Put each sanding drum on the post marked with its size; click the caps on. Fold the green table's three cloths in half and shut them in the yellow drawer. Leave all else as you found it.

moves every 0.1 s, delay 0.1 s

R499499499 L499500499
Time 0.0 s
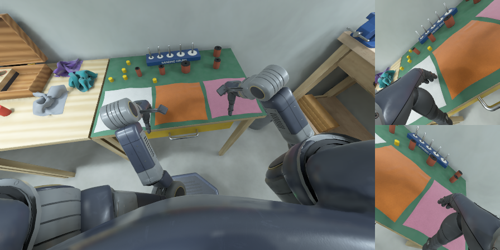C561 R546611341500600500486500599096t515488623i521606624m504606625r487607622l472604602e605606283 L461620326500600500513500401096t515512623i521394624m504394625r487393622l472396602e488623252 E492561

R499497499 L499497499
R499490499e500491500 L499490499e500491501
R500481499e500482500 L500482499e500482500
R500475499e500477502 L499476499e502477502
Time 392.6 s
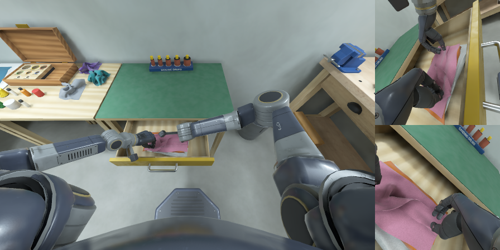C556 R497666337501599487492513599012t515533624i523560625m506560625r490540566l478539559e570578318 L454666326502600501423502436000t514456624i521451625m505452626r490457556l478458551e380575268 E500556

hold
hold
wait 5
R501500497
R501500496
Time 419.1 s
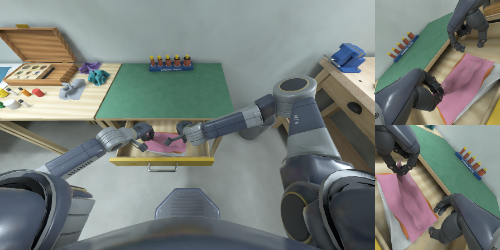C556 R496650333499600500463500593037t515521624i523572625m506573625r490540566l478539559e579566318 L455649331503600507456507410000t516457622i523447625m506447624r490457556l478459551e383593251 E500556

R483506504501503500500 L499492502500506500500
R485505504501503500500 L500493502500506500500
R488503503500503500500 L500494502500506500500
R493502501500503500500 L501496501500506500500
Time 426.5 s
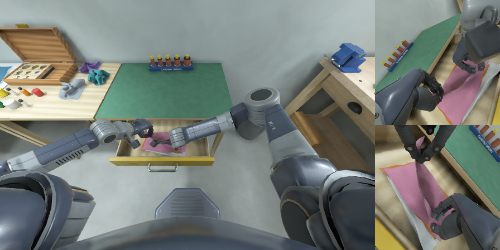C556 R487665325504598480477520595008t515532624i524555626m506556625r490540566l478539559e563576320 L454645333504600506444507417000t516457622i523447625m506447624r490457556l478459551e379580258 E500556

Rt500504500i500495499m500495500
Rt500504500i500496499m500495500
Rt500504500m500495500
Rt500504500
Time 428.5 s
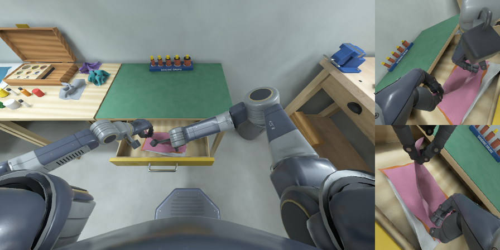C556 R487665326504598480477520595009t512519625i522545623m506541623r490540564l479540558e563576320 L454645333504600506444507417000t516457622i523447625m506447624r490457556l478459551e379580258 E500556

R501500500502500500500
R500500502503500501500
R500500503504500501500
R500500505504500501500
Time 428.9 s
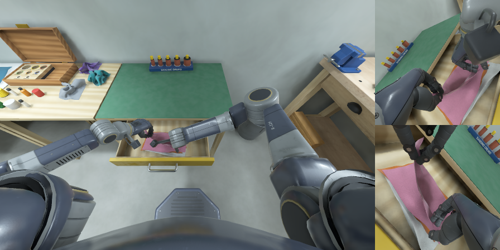C556 R487665326504598482477518596013t512515625i522545623m506541623r490540564l479540558e563577319 L454645333504600506444507417000t516457622i523447625m506447624r490457556l478459551e379580258 E500556

R499501506504500501500
R500501506504500501500
R500500504504500501500
R500499502504500501500
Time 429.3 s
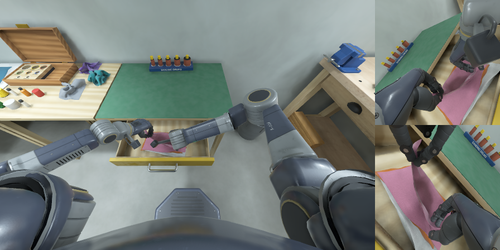C556 R487666329503599488477512596013t512515625i522545623m506541623r490540564l479540558e562578319 L454645333504600506444507417000t516457622i523447625m506447624r490457556l478459551e379580258 E500556

hold
hold
R501500500t502514499
Rt501515500
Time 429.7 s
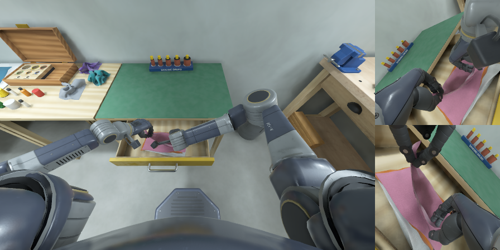C556 R486666330502600492476508597013t512515625i522545623m506541623r490540564l479540558e562578319 L454645333504600506444507417000t516457622i523447625m506447624r490457556l478459551e379580258 E500556

Rt502516499
Rt502515498
Rt502516497
Rt502516497
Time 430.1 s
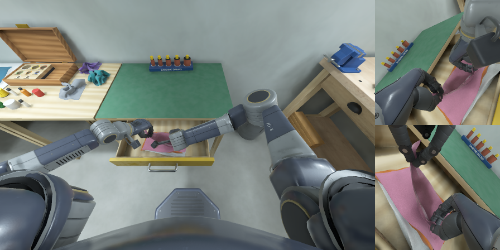C556 R486666330502600492476508597000t514530625i522545623m506542623r490540564l479540558e562578319 L454645333504600506444507417000t516457622i523447625m506447624r490457556l478459551e379580258 E500556

Rt502516496
Rt502517495
hold
hold
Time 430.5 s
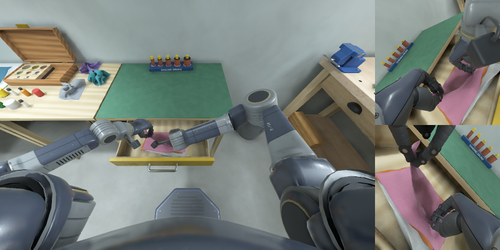C556 R486666330502600492476509597000t516536625i523547624m507545625r490540564l479540558e562578319 L454645333504600506444507417000t516457622i523447625m506447624r490457556l478459551e379580258 E500556

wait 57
R501496500501499501500 L501499501500499500500
R502492501503499501500 L500498502500497500500
R504487503503499501500e504490502 L500498504500497500500
R504483505503498501500 L500497506500497500500
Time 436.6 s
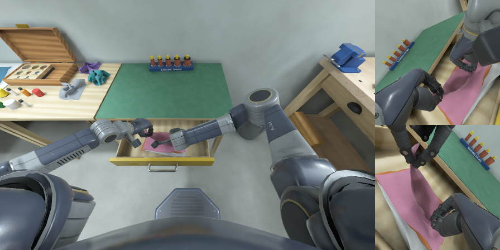C556 R487663331501600494475506597000t516537624i523547624m507545625r490540564l479540558e563577319 L454645334504600506446507416000t516457622i523447625m506447624r490457556l478459551e380581258 E500556

R504481506503498501500 L500497508501496500500
R505480507503498501500 L500496508501496500500
R505480508503498501500 L500496508500497500500
R504482508e506485501 L500496509500497500500
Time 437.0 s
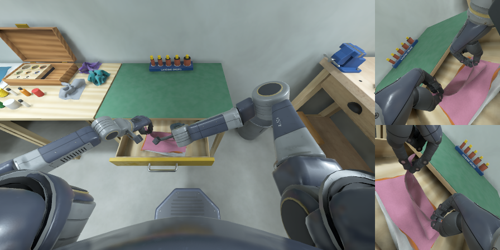C556 R489655335500600499472501596000t516537624i523547624m507545625r490540564l479540558e567572320 L453644337504600507451508413000t516457622i523447625m506447624r490457556l478459551e380583259 E500556

R503484509502499500500 L499497509500497500500
R503486510503498500500 L499497510501497500500
R503486512503498501500 L499496511501497500500
R504485514502499501500 L499495511500497500500
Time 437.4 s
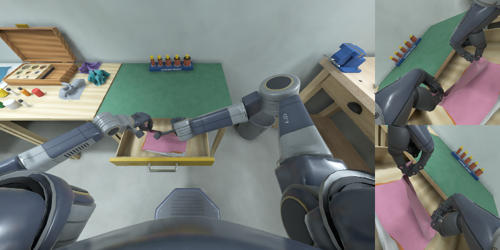C556 R490648339500600502470498595000t516537624i523547624m507545625r490540564l479540558e570566320 L453642342504600507455508411000t516457622i523447625m506447624r490457556l478459551e381584262 E500556

R504486514502499501500 L499495512501497500500
R503488514502499501500 L499496512501498500500
R503489513502499501500e506492499 L500497510501498500500
R502490511502498501500e504490500 L500496509501497500500
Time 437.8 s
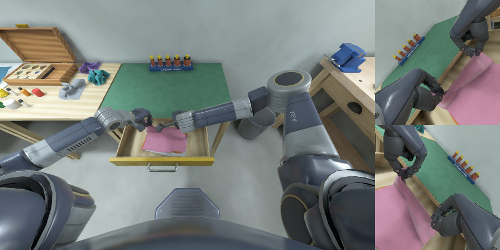C556 R491643346498600505469494595000t516537624i523547624m507545625r490540564l479540558e573563320 L452641348504600508458509410000t516457622i523447625m506447624r490457556l478459551e382584265 E500556

R502493508503498501500 L500497506500497500500
R502495504 L500498504500497500500
hold
R501499500501500500500
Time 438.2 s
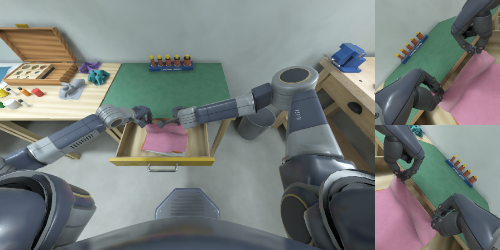C556 R491640349497600508467492594000t516537624i523548624m507545625r490540564l479540558e574560319 L452640350504600508462509408000t516457622i523447625m506447624r490457556l478459551e383585268 E500556

hold
hold
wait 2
R501497500 L500498501
R501495502 L500496502
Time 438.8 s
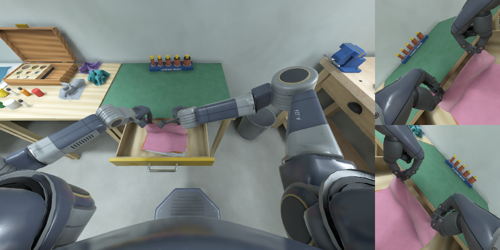C556 R491640350497600509467491594000t516537624i523548624m507545625r490540564l479540558e574560319 L452640351504600508462509408000t516457622i523447625m506447624r490457556l478459551e383585268 E500556

R501493505 L501494504
R501492506 L501494505
R501493505 L501495504
R501495502 L500496503
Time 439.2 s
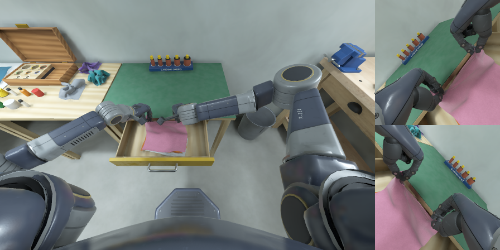C556 R491637352497600509467491594000t516537624i523548625m507546625r490540564l479540558e575558319 L452638353504600508462509408000t516457622i523447625m506447624r490457556l478459551e383584269 E500556

R501497498 L500498499
R501500494 L501500494e499497499
R501502489 L501501488
R501504485 L500502485
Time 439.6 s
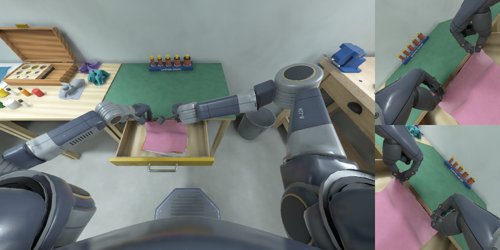C556 R491637351497600509467491594000t516537624i523548625m507546625r490540564l479540558e575558319 L452638352504600508462509408000t516457622i523447625m506447624r490457556l478459551e383583269 E500556

R501505482e499505501 L501504482
R501506481e498504501 L501504482
R501506482e498503502 L501504483
R500506483 L501505483
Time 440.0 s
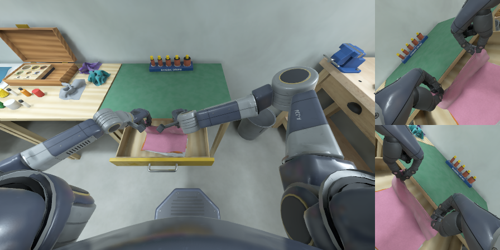C556 R491639344497600509467491594000t516537624i523548625m507546625r490540564l479540558e575560319 L452640345504600508462509408000t516457622i523447625m506447624r490457556l478459551e382585264 E500556

R501506485 L500505485
R501507486 L500506486
R501507488 L501506487
R501507487 L501507487
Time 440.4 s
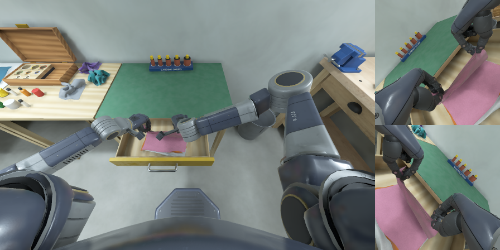C556 R491642338497600509467491594000t516537624i523548625m507546625r490540564l479540558e574563319 L452642338504600508462509408000t516457622i523447625m506447624r490457556l478459551e382587257 E500556

R501507488 L501507488
R500508488e498505501 L501508488
R500509488e496505501 L501509489
R501509490 L501509490
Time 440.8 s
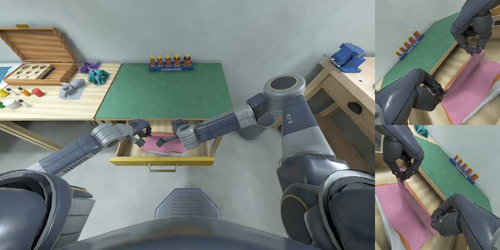C556 R491646333497600509467491594000t516537624i523548625m507546625r490540564l479540558e573566320 L452646333504600508463509408000t516457622i523447625m506447624r490457556l478459551e382590252 E500556

R501510491 L501510490
R501512491499500500500 L501511490499500501500
R501513491 L501512491
R501513492 L501513492
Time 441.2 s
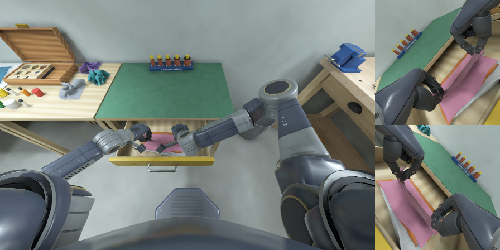C556 R491651329497600508467492594000t516537624i523548625m507546625r490540564l479540558e571570320 L452651329503600508462508408000t516457622i523447625m506447624r490457556l478459551e383592248 E500556

R501512493e495508499 L501513493
R501512494499500500500e496504500 L501512494499500500500
R500510495e498507499 L500511495
R501509496e499507499 L500510496499500501500
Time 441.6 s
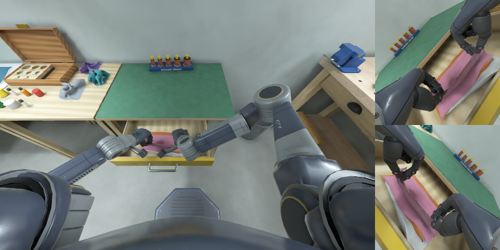C556 R491657326497600507467493594000t516537624i523548625m507546625r490540564l479540558e569574319 L452657327503600507462507408000t516457622i523447625m506447624r490457556l478459551e385595245 E500556

R501509497499500500500 L501508497
R501508498 L501507498
R501507498 L500507498
R501507498500500499500 L500508498499500500500
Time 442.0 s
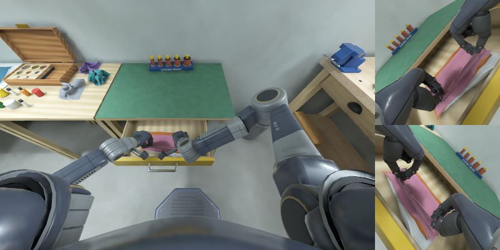C556 R491660325497600506467494594000t516537624i523548625m507546625r490540564l479540558e569577319 L452660326503600506462507408000t516457622i523447625m506447624r490457556l478459551e385597244 E500556

R500508499 L501508499
R500508499 L501507499
R501506499 L501506499
R501504499 L501505499
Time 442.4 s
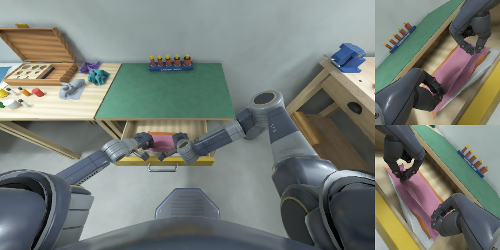C556 R491664325498600506467494594000t516537624i523548625m507546625r490540564l479540558e568579318 L452664326503600505462506408000t516457622i523447625m506447624r490457556l478459551e386598244 E500556

R501502499
hold
hold
hold
R501497500 L500496500
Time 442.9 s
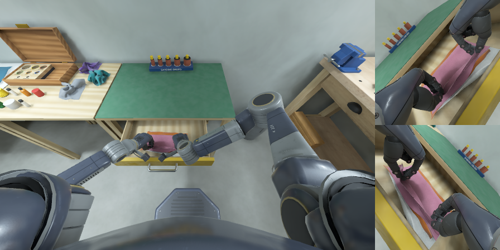C556 R491665325498600506467494594000t516537624i523548625m507546625r490540564l479540558e568580318 L452665326503600505462506408000t516457622i523447625m506447624r490457556l478459551e387599244 E500556

R501493501 L500493501
R501489502e502491502 L500489502501500500500
R501485504e501486503 L500485504
R500482505501500501500 L500482505
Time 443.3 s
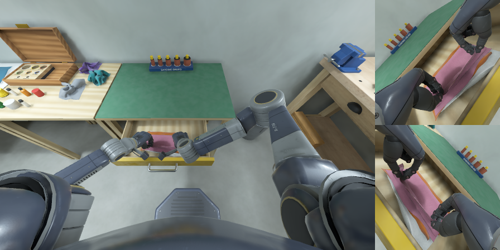C556 R491662326498600506467494594000t516537624i523548625m507546625r490540564l479540558e568578318 L451662327503600506462506408000t516457622i523447625m506447624r490457556l478459551e386598244 E500556

R500481505 L501481505
R501482505 L501481506501500500500
R501482507 L500482507
R501483508e505484502 L501483509
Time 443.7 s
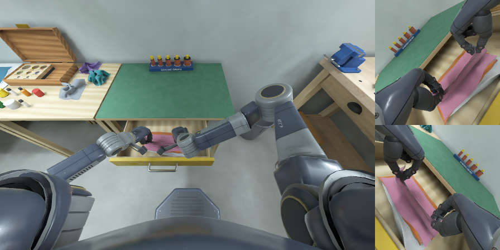C556 R491654329498600507467493594000t516537624i523548625m507546625r490540564l479540558e570573319 L451654330503600506463507408000t516457622i523447625m506447624r490457556l478459551e384594247 E500556

R501484509501499500500 L501484510501500500500
R500484512 L500484512e496489515
R501484514501500501500 L500484514
R501484516 L500484515501500500500
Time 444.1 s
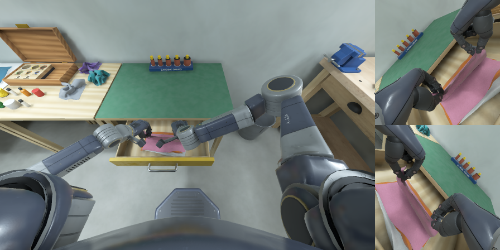C556 R491647334497600508466492594000t516537624i523548625m507546625r490540564l479540558e572567320 L451647335503600507462508408000t516457622i523447625m506447624r490457556l478459551e382591253 E500556

R501485517 L501485516
R501488515 L501487516
R501489515501500500500e501490500 L501490515501500500500
R501491515e501491501 L500491515
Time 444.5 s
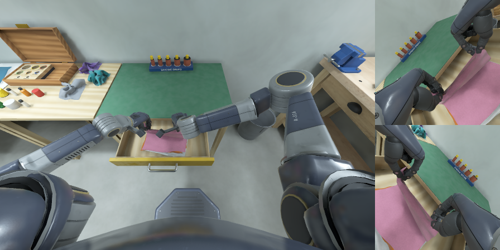C556 R491641341497600508467491594000t516537624i523548625m507546625r490540564l479540558e574563319 L451641342503600508462509408000t516457622i523447625m506447624r490457556l478459551e382587260 E500556

R501492515e501492499 L500492515
R502494516 L501493515
R501494516 L501494516
R501494515 L500495515
